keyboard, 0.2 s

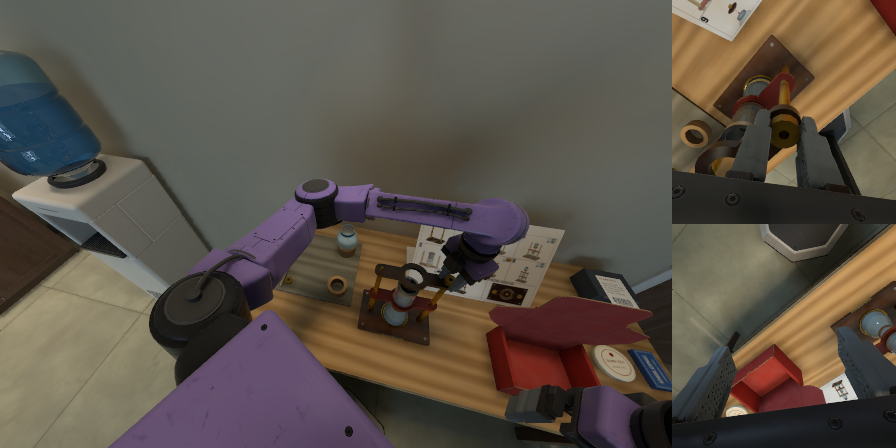R 274 379 -19, 0 100 0, -73 0 68, 94. L 278 495 264, 0 100 0, 33 1 -94, 27. Base. Head 43 48. Camera 793, 0 74 67, 100 0 0

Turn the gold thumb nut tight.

L> x7
